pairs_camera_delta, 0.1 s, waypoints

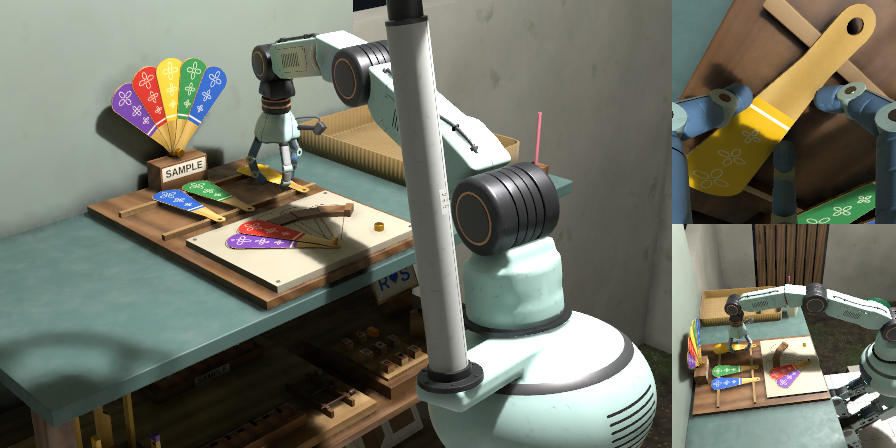R -121 -95 2040, 1 92 40, -61 32 -72, 50, tips 0 -34 146, 28 17 146, -28 17 146. Base. Camera 773, -1 -92 -40

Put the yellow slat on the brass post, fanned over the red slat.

position x=+0 y=+1 z=+1 rotation rx=+0.1 ry=+0.0 rz=+0.0 grip=-16 thumb thumb_x=+0 thumb_y=+3 thumb_z=+0 index index_x=-3 index_y=-2 index_z=+0 middle middle_x=+4 middle_y=-2 middle_z=+0 | base forward=+0 left=+0 turn_left=+0.0
